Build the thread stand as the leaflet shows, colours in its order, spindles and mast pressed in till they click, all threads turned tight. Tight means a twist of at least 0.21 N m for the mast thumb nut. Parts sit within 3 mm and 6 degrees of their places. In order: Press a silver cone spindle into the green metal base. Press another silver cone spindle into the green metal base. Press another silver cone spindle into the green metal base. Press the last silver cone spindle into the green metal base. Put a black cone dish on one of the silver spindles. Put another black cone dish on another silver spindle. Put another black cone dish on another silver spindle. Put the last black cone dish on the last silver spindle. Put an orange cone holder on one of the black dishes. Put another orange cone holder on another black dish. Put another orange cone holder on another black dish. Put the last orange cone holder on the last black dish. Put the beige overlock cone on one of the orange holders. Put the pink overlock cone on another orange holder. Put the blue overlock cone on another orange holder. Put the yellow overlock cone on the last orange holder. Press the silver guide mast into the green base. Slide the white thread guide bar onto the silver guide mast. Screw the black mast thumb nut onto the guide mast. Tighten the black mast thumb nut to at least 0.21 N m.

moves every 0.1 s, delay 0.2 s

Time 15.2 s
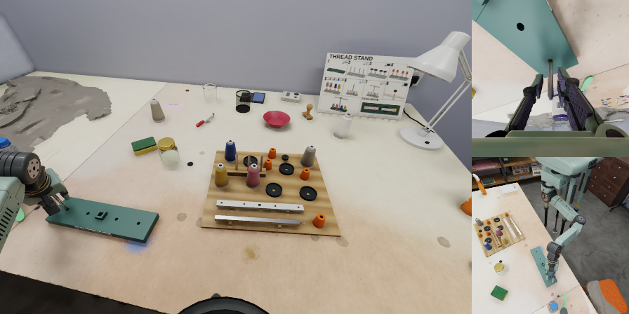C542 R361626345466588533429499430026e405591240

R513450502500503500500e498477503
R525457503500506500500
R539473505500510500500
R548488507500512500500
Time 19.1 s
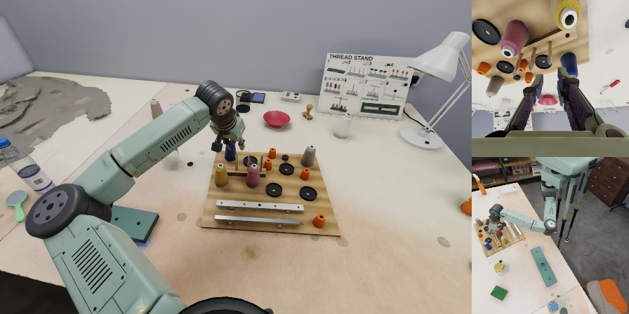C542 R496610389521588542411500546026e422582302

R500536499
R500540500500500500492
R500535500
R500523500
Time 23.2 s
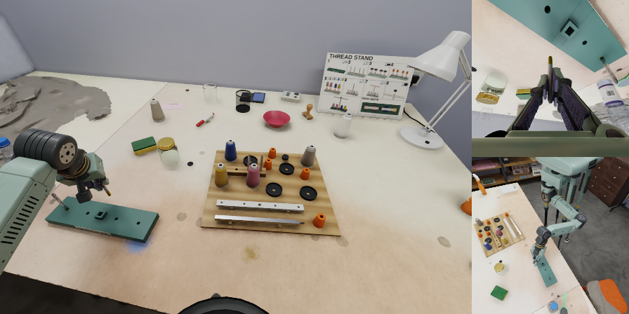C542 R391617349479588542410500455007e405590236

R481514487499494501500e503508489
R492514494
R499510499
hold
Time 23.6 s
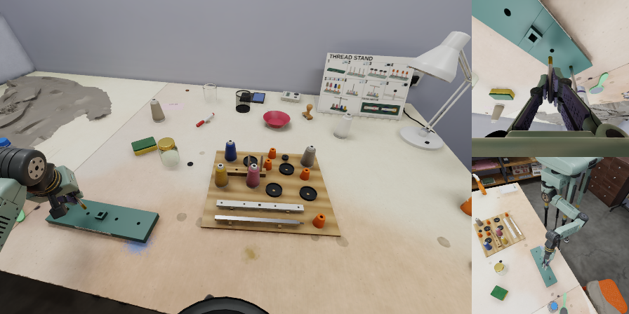C542 R379621342475588539416500446007e406593232

hold
hold
hold
hold
hold
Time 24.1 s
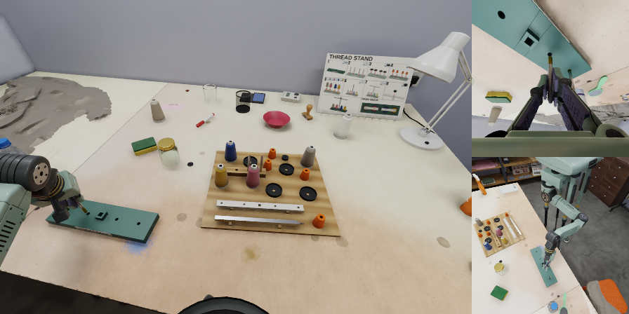C542 R379623342474588539416500446007e406594231

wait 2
R500504501
R500509501
R500512501
R500511500
R501507500
hold
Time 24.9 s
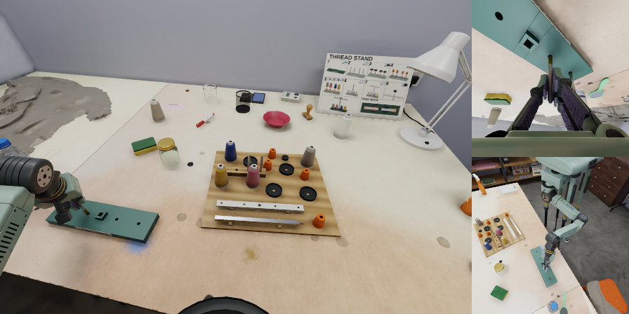C542 R379627342474589539416500446007e407595231

hold
hold
R500505500
R500509500
R500512500
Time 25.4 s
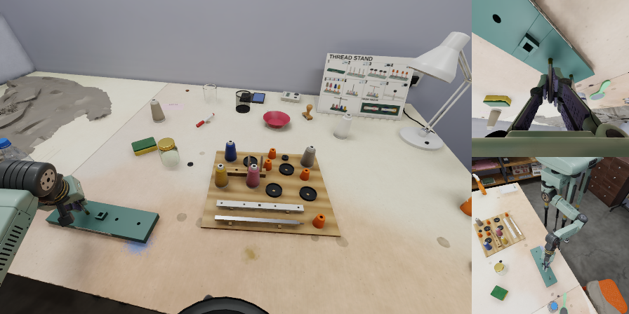C542 R379628342474588539416500446007e407596231

R500510500
R500511500
R500509500
R500504500
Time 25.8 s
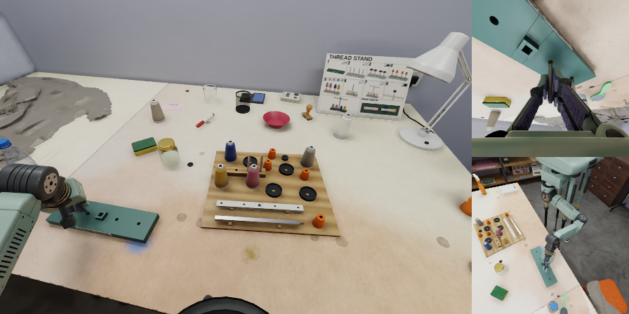C542 R379630342474588540416500446007e407598231

R500498500
R500497500
hold
hold
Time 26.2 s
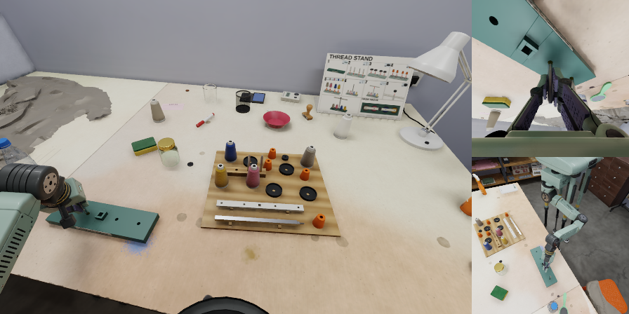C542 R379630342475588539416500446007e407596231

R500497500500500500518
hold
hold
hold
hold
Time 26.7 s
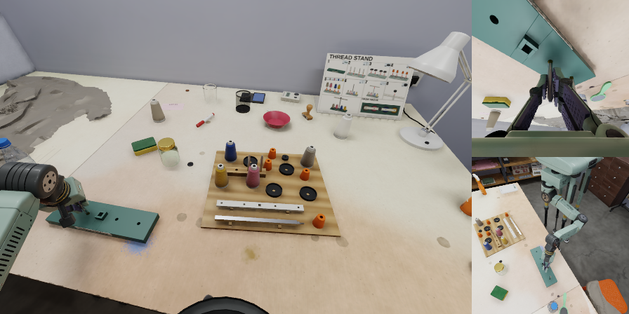C542 R379629342474588539416500446015e407596231

hold
hold
hold
R500488500
R501474500
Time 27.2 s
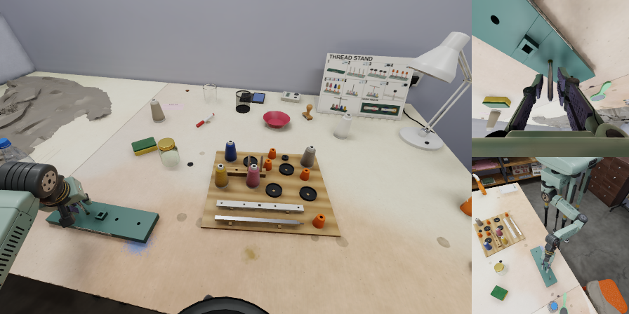C542 R379629342475589539416500446026e407596231

R502458500e495479505
R505450501e495476508
R514449502500499500500
R527458504500498500500
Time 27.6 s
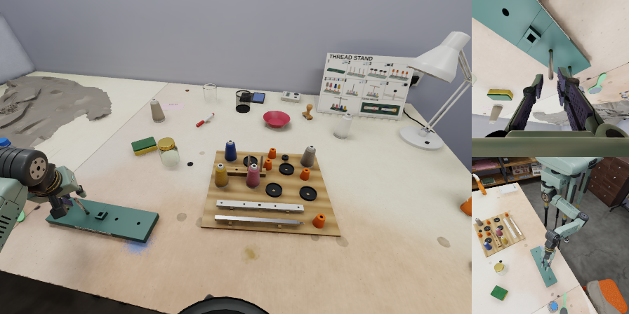C542 R380614342474588539416500446026e405588233

R541476506500497500500
R551489508500496500500
R557498509500495500500e498493518
R558500510500495499500e498494523
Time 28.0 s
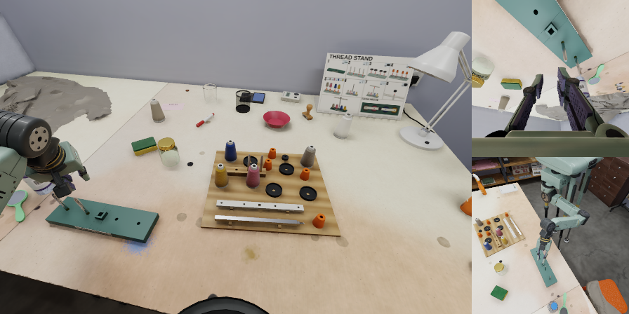C542 R395602344472588538418500442026e404580237

R559501511500495499500e497493529
R558501512500495500500e499490533
R558500513500495500500e501487539
R558500514500496499500e504472539
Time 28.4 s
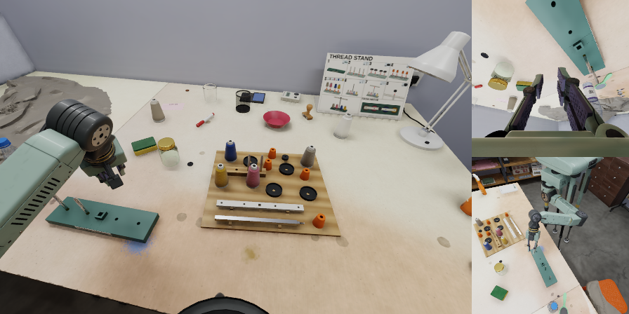C542 R419602349470588536423500436026e403577248

R557500515500496499500e508465542
R557500516500495499500e512459544
R557501517500495499500e516465548
R555500517500496500500e520476552
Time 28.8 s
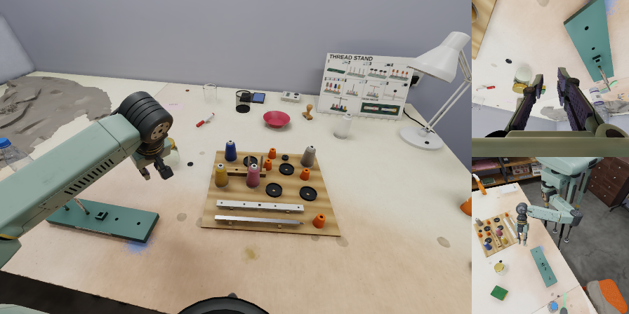C542 R442602355467588534428500431026e406564265

R557500519500496500500e525475554
R556500520500495499500e531471552
R555499521500495499500
R556500521500496499500
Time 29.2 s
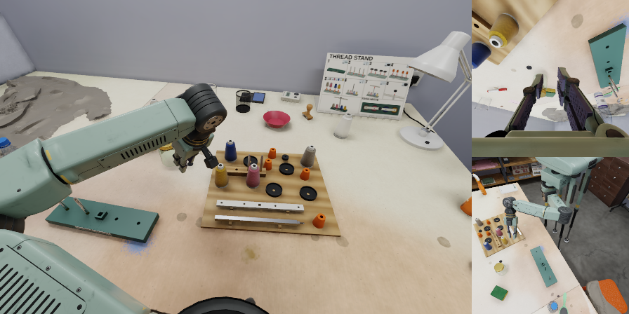C542 R465602362465588532433500426026e416552286

R554500522500496500500
R554500524500495500500
R553500524500495500500
R555500526501496499500
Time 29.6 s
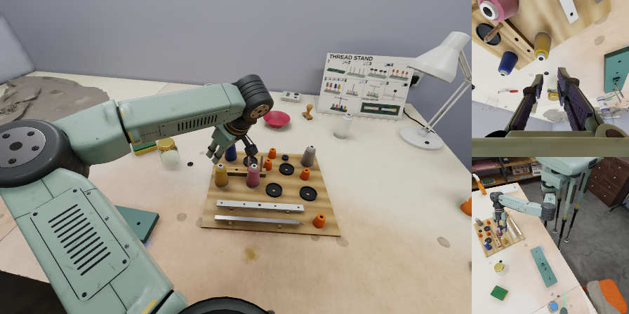C542 R487602372463588529438499422026e432548307

R552500526501496499500e548504536
R551502526501496500500e550507533
R543508523500496500500
R534514518
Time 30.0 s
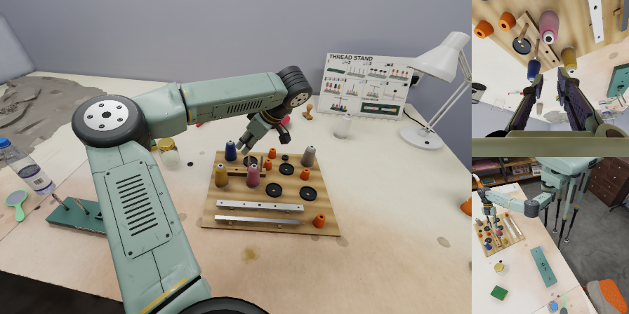C542 R509602382461588526443500418026e453549323

R519518511501499500500
R507518504
R500512501501500499500
hold
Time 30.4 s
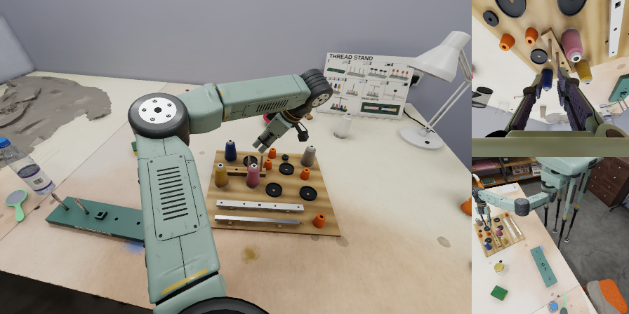C542 R518609387460588525445499416026e463552329

hold
R500500500
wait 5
R500511500
R500523500
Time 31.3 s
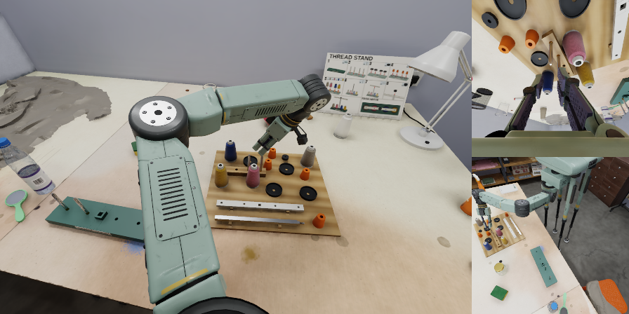C542 R518610388461588526445500416026e462553329

R499536500
R499540500500500500492
R500535499
R501524499
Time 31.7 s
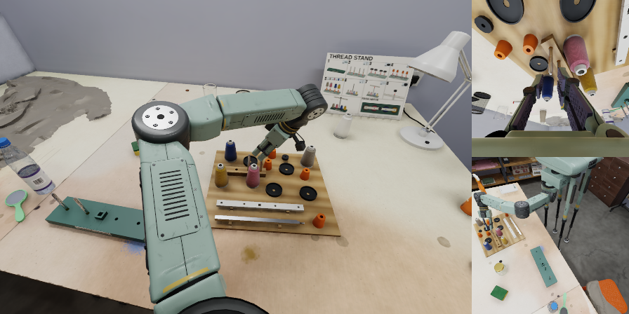C542 R518620388461588526446500416026e462559330

R500511500
R500504500
hold
R500500500500500500482
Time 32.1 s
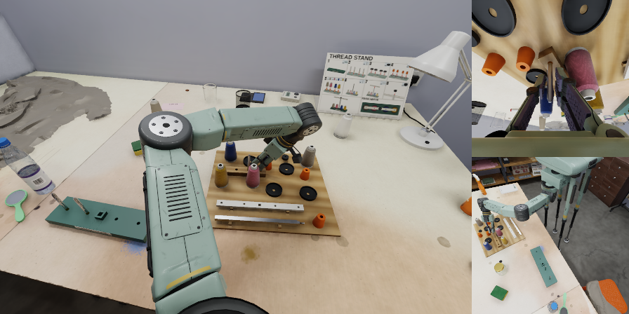C542 R518629387461588526446500416018e462562331

hold
hold
hold
hold
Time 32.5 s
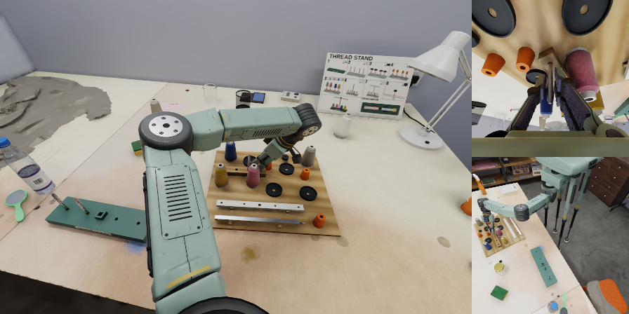C542 R518629387461588526446500416009e462562331

hold
hold
hold
R500488500
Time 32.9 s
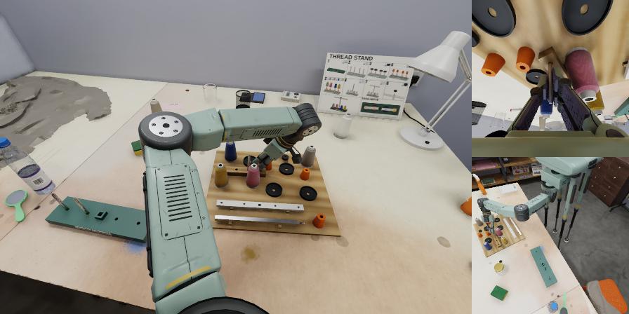C542 R518629387461588526446500416007e462562331

R499475500
R497459499
R493449497e494477492
R483447492e485476487
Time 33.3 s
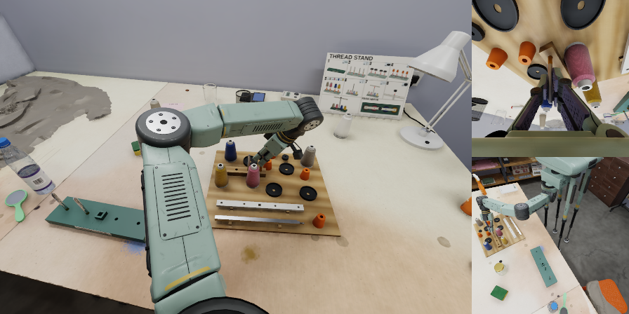C542 R517620387461588526445500416007e462557330

R471454487
R460467483
R452477480
R448488478
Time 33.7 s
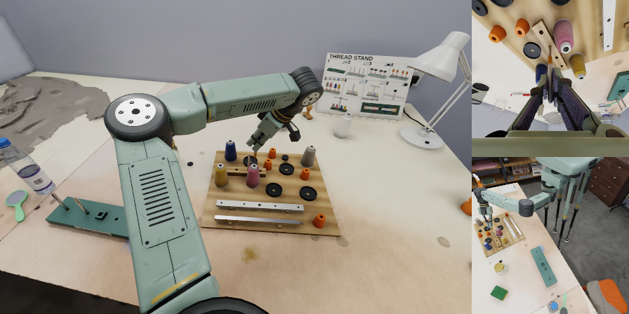C542 R507601383461588526445501416007e452548322

R447495477
R446500476e456503463
R445501476
R445502476
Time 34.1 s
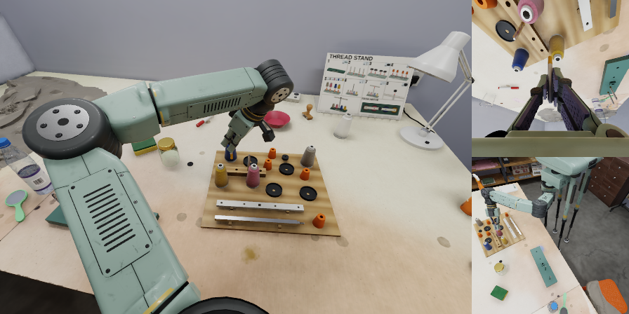C542 R486598373461588526445501416007e434546308

R446501477
R446501476
R446501476
R445501476
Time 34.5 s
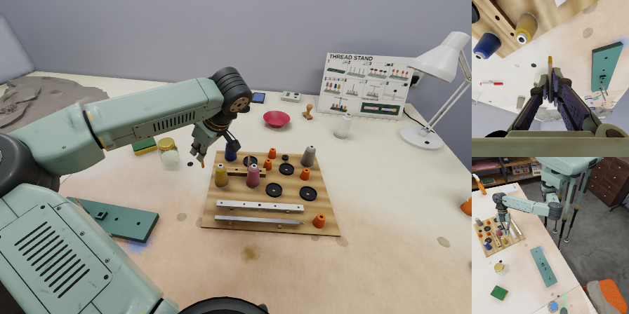C542 R464598363461588526445501416007e419548289

R446501477e477511449
R446500477e481512449
R446501477e485513450
R446501477
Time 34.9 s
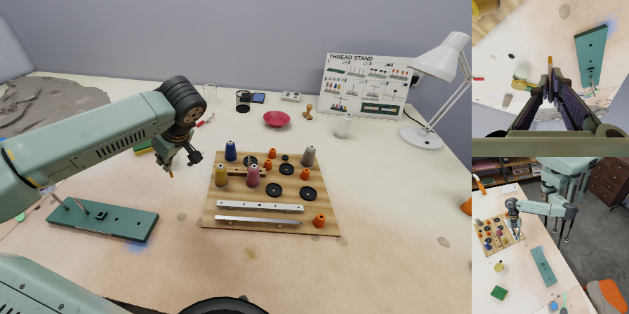C542 R442599354461588526445501416007e409552267

R446503476
R447508476
R449515478
R458524482
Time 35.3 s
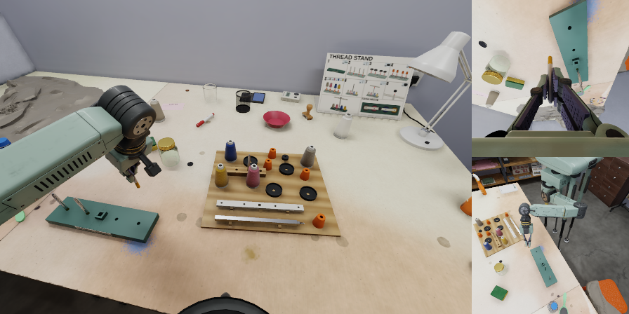C542 R420600344461588526445500416007e406557247

R466531485
R478537490e498525481
R486540494
R494534497
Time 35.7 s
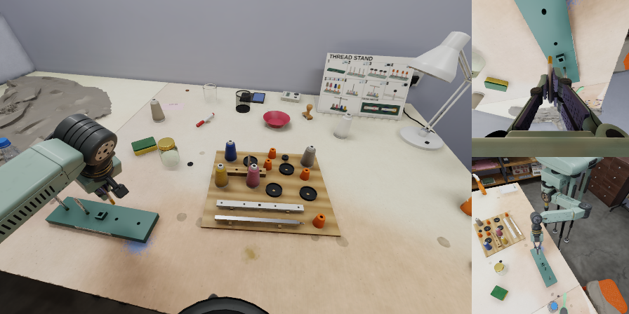C542 R405612338461588526446500416007e405566235

R498523499
R500512499
R501504500
hold
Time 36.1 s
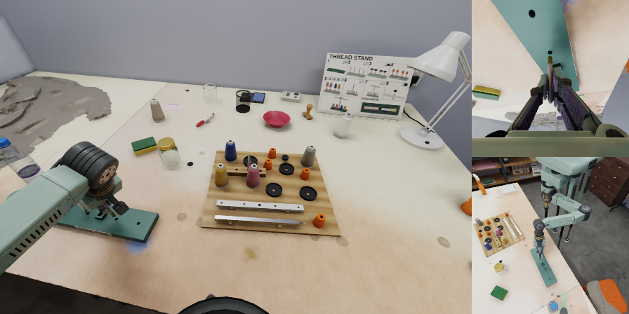C542 R403623337461588526446500416007e405571234

hold
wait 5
R500505500500500501500
R500510500499500502500
R501512501
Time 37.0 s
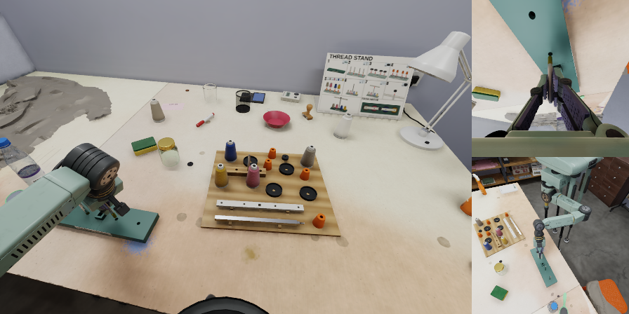C542 R403623337460588526446500416007e405571234

R500510500
R500506500
hold
hold
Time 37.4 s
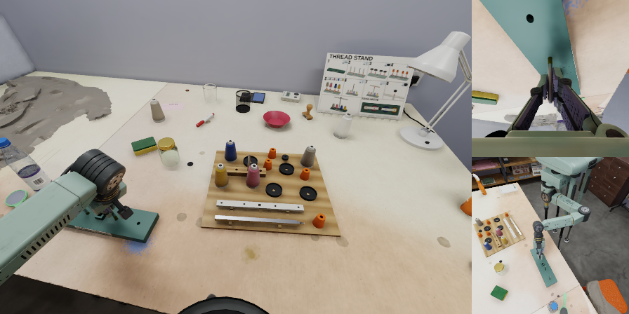C542 R404627337459588525446499416007e404573235

hold
R500505500
R500510500
R500512500
R500510500
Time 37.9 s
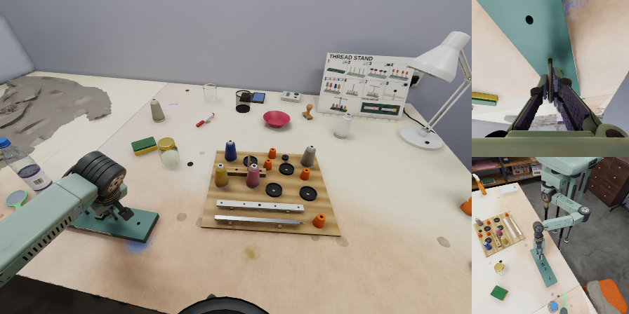C542 R404629337459588525446498416007e404574235

R500511500
R501509500
R501503499
R501498499
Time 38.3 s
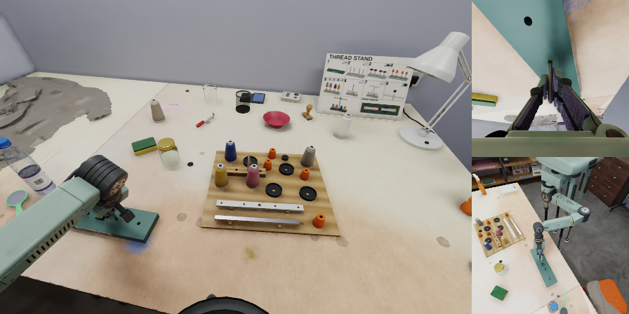C542 R403630337458587526446499416007e404574235

R501496499
hold
hold
R501496500500500499519
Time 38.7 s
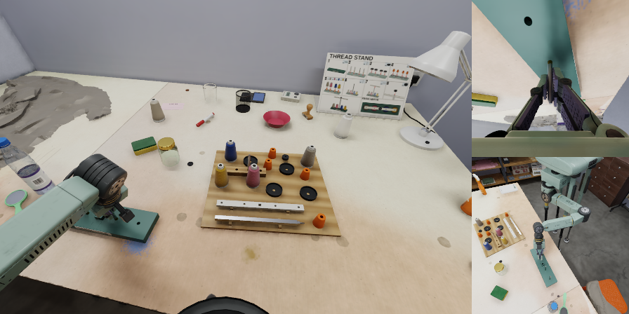C542 R404630337459588525446499416007e404573234

hold
hold
hold
hold
hold
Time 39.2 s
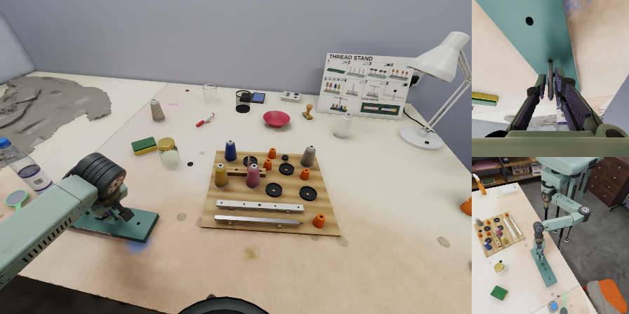C542 R404629337460588525446499416024e404573234

hold
hold
R500490500e500497499
R500477500e501491501
R501462500e501483500
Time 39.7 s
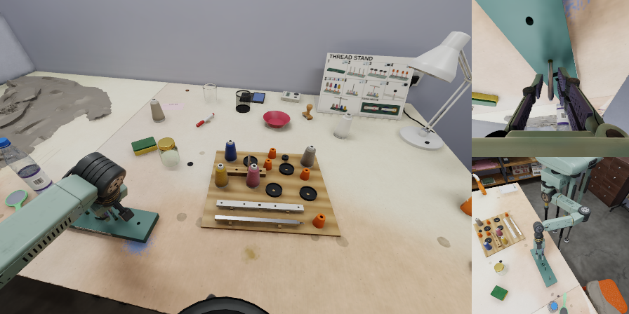C542 R404628337460588525445499416026e404573234

R504453501500501500500e502478502
R514453503500504500500e502477505
R526465506500507500500
R539479510500510500500
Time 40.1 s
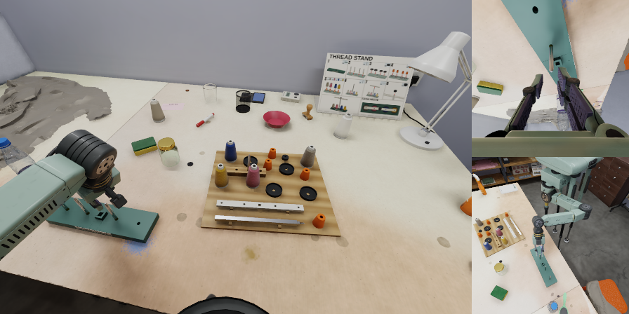C542 R406610337460588526444499417026e405565235

R549490513500513500500
R553497515500514500500
R555499516500515500500
R554500517500515499500e500500532
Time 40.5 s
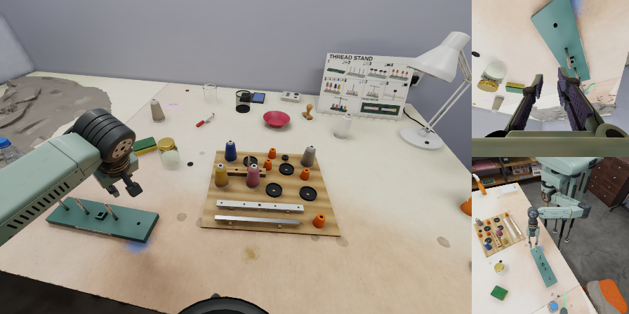C542 R424604342465588533431499428026e405561242

R554500519500515499500
R552500521500515499500
R552499522500515500500
R551499523500515500500
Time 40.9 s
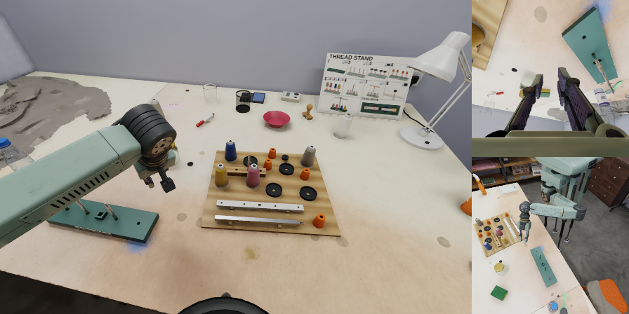C542 R446604350473588539417499444026e406559257

R550500524500515499500
R549500525500515499500
R550499527500515499500e515502545
R549499529500514500500
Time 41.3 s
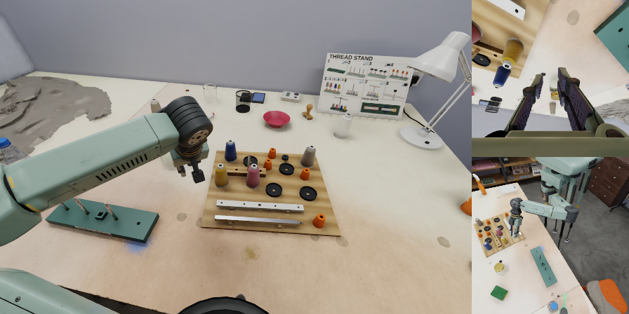C542 R467604360482588543407499462026e410557274

R547500530500514500500
R547499531500515499500
R546499532501515499500
R545500533501515499500
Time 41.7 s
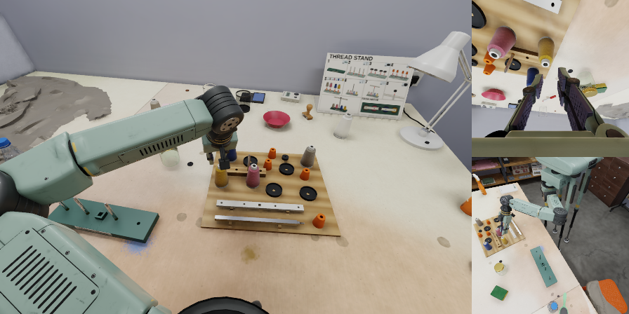C542 R486604372491589546402499482026e418557293

R542501532501514499500
R536505528500512499500
R526511521500509500500
R514515512501505500500
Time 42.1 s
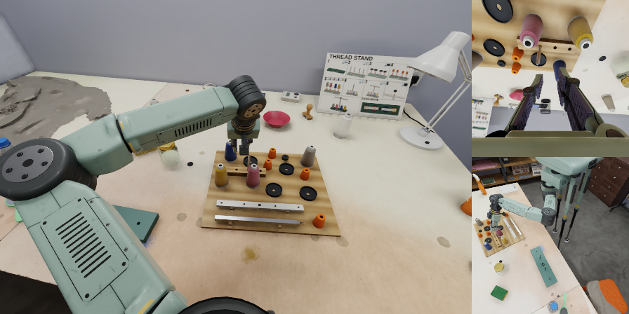C542 R503604385500589546400500501026e428558307

R505515505
R500509501
hold
hold
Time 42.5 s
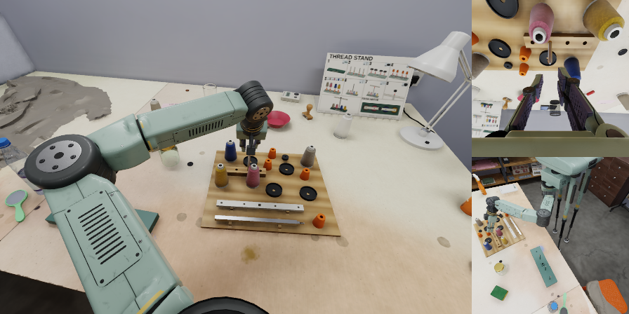C542 R507610388502588547400500505026e430561310

hold
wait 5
R500512500e498511501
R500524500e498517502
R500537501e498519502
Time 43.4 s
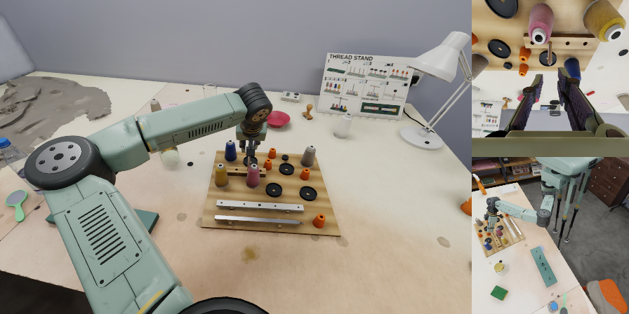C542 R507610388502588547400500505026e430562310

R501540501500500500491e499517502
R501535500e498517501
R500523499
R500510500
